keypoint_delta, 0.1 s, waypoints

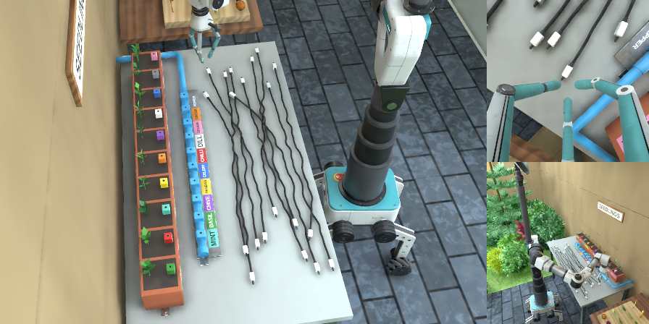R -149 1422 1641, 1 100 -3, -94 0 -34, 26, tips 0 -20 200, 17 9 200, -17 10 200. Base. Camera 2294, 0 78 62, 100 0 0

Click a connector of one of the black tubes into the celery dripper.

R500499499503499504494499503t500500500i501500500m499500500
